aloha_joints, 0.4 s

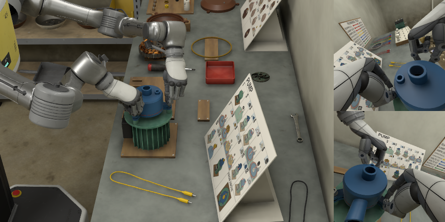R joints 79 56 -98 138 30 -83 133, 556 -113 169, 11 19 -97, 95 -32 4, 0, tips 17 39 134, 21 62 135, 7 47 73, -11 45 65. L joints 60 24 -42 86 78 -74 -7, 667 -47 169, -19 -11 -98, -34 94 -4, 0, tips 17 -40 134, 17 -63 135, 7 -48 73, -11 -45 64. Torso joints 729. Base. Camera 798 -1569 1246, -7 80 -59, 100 6 -4
[1.045, 0.413, -0.732, 1.501, 1.357, -1.285, -0.130, 0.00, 0.017, -0.040, 0.134, 0.017, -0.063, 0.135, 0.007, -0.048, 0.073, -0.011, -0.045, 0.064, 1.380, 0.984, -1.713, 2.403, 0.521, -1.455, 2.324, 0.00, 0.017, 0.039, 0.134, 0.021, 0.062, 0.135, 0.007, 0.047, 0.073, -0.011, 0.045, 0.065, 0.729, 0.000, 0.000, 0.000]

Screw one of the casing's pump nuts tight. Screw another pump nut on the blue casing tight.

[1.075, 0.392, -0.727, 1.422, 1.440, -1.326, -0.276, 0.00, 0.020, -0.066, 0.122, 0.022, -0.037, 0.123, 0.007, -0.048, 0.071, -0.011, -0.046, 0.063, 1.379, 0.930, -1.693, 2.396, 0.575, -1.574, 2.427, 0.00, 0.020, 0.067, 0.123, 0.022, 0.037, 0.124, 0.007, 0.047, 0.072, -0.011, 0.045, 0.064, 0.728, 0.000, 0.000, 0.000]
